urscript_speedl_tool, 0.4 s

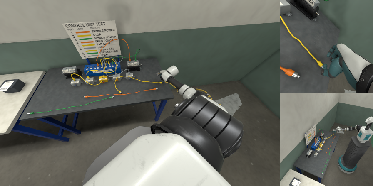R 211 678 633, 1 100 0, -16 0 99, 16, tips 17 25 107, 17 68 108, 6 43 74, -10 41 66, -21 39 59. Base. Head -39 55. Camera 730, 0 82 57, 100 0 0

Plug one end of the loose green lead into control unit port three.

speedl(in_tool([0.020, -0.042, -0.006, 0.13, -0.07, -0.22]), a=5)
rq_move(218)
set_thumb([0.000, 0.003, 0.000])
set_index([0.000, -0.005, -0.001])
set_middle([0.000, 0.000, 0.000])
set_ring([0.000, -0.003, 0.000])
set_little([0.000, 0.000, 0.000])
set_base([0.000, 0.000, 0.000])
set_head([0.00, 0.00])
